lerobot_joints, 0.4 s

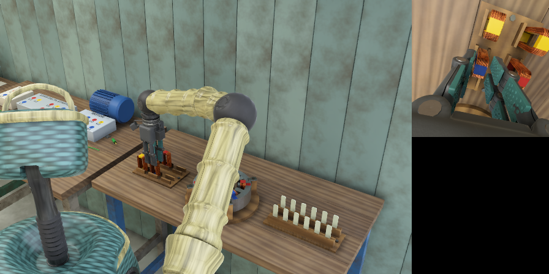R joints 119 9 55 77 -53 -71 -16, 836 74 90, -1 0 -100, 93 -37 -1, 26. Torso joints 499. Camera -533 -434 1007, 85 19 -50, 21 -98 -1
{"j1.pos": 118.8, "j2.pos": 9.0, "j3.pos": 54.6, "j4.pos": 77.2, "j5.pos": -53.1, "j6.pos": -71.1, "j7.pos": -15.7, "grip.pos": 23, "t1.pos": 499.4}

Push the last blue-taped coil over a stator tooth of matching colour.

{"j1.pos": 119.0, "j2.pos": 9.0, "j3.pos": 54.7, "j4.pos": 77.1, "j5.pos": -53.0, "j6.pos": -71.3, "j7.pos": -15.8, "grip.pos": 0, "t1.pos": 499.5}
